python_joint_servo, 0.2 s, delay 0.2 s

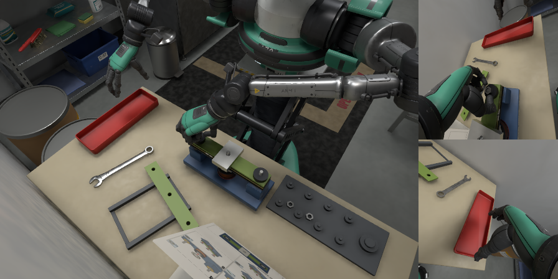R joints 87 102 -79 139 -117 64 -125, 404 -341 956, 0 2 -100, 98 -19 0, 96, tips 15 -12 123, 21 106 124, 4 106 125, -13 107 122, -28 104 102. L joints 122 35 -115 116 86 -40 30, 446 -23 956, 0 1 -100, -57 82 1, 16, tips 17 -26 106, 17 -69 107, 7 -44 74, -10 -40 65, -22 -39 59. Torso joints 232. Base. Camera 772 282 1542, -46 -38 -80, -60 80 -3
right.servo_j([1.513, 1.780, -1.379, 2.423, -2.049, 1.121, -2.175])
right.gripper.move(0.096)
right.move_thumb(0.015, -0.012, 0.123)
right.move_index(0.021, 0.106, 0.124)
right.move_middle(0.004, 0.106, 0.125)
right.move_ring(-0.013, 0.107, 0.122)
right.move_little(-0.028, 0.104, 0.102)
left.servo_j([2.136, 0.606, -2.000, 2.020, 1.501, -0.692, 0.521])
left.gripper.move(0.016)
left.move_thumb(0.017, -0.026, 0.106)
left.move_index(0.017, -0.069, 0.107)
left.move_middle(0.007, -0.044, 0.074)
left.move_ring(-0.010, -0.040, 0.065)
left.move_little(-0.022, -0.039, 0.059)
torso.move(0.232)
base.move(0.000, 0.000, 0.000)

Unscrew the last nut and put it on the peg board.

right.servo_j([1.509, 1.780, -1.384, 2.420, -2.054, 1.116, -2.175])
left.servo_j([1.841, 0.597, -1.722, 1.753, 2.016, -0.931, -0.612])
left.move_ring(-0.010, -0.040, 0.066)
left.move_little(-0.021, -0.040, 0.059)
torso.move(0.233)
